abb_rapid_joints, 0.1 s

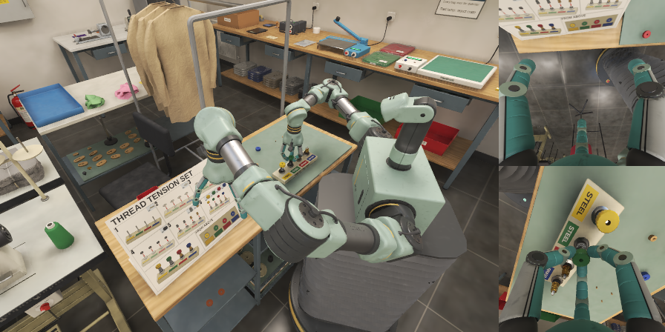R joints 108 64 -99 132 -115 109 -117, 358 -286 896, 0 0 -100, 86 -51 0, 21, tips 0 -19 146, 16 9 146, -16 10 146. L joints 129 32 -103 78 -108 133 -98, 503 214 1125, 0 0 -100, -9 -100 0, 142, tips 0 82 147, 71 -41 147, -71 -41 147. Torso joints 251. Base. Camera 306 666 1664, 20 -73 -66, -97 -24 -3
T_ROB_R: MoveAbsJ [107.8,63.7,-99.3,132.0,-115.0,109.1,-116.5], vmax, fine, tool0;
T_ROB_R: g_MoveTo 21.2;
T_ROB_R: Set_thumb [0.0,-18.8,145.9];
T_ROB_R: Set_index [15.8,8.7,146.0];
T_ROB_R: Set_middle [-16.3,9.7,146.2];
T_ROB_L: MoveAbsJ [129.2,32.3,-103.0,78.0,-108.4,132.8,-98.2], vmax, fine, tool0;
T_ROB_L: g_MoveTo 142.1;
T_ROB_L: Set_thumb [0.0,82.0,146.6];
T_ROB_L: Set_index [71.1,-41.0,146.5];
T_ROB_L: Set_middle [-71.1,-41.0,146.5];
Set_torso [251.4];
Set_base [0.0,0.0,0.0];

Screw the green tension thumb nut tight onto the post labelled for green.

T_ROB_R: MoveAbsJ [104.3,63.9,-95.0,132.1,-116.6,111.7,-82.0], vmax, fine, tool0;
T_ROB_R: g_MoveTo 6.5;
T_ROB_R: Set_thumb [0.0,-6.8,140.2];
T_ROB_R: Set_index [3.5,0.5,139.7];
T_ROB_R: Set_middle [-3.7,-0.1,139.2];
